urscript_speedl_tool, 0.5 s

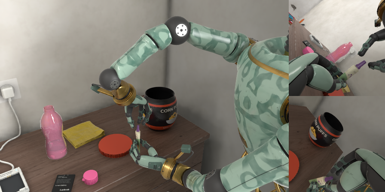R -23 446 687, 0 100 0, 75 0 67, 19, tips 12 22 105, 17 51 106, 3 57 106. L -19 520 683, -38 -17 91, 93 -5 37, 3, tips 13 -31 105, 18 -47 105, 3 -47 105. Camera 599, 0 46 89, 100 0 0

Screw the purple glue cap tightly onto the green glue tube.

speedl(in_tool([-0.002, -0.001, 0.001, 0.00, 0.01, -1.12]), a=5) # right
rq_move(172) # right
set_thumb([0.000, 0.000, 0.000]) # right
set_index([0.000, 0.001, 0.001]) # right
set_middle([0.002, -0.002, 0.000]) # right
speedl(in_tool([0.001, 0.000, 0.000, -0.05, 0.00, 0.00]), a=5) # left
rq_move(255) # left
set_thumb([0.000, 0.000, 0.000]) # left
set_index([0.000, 0.000, 0.000]) # left
set_middle([0.000, 0.000, 0.000]) # left
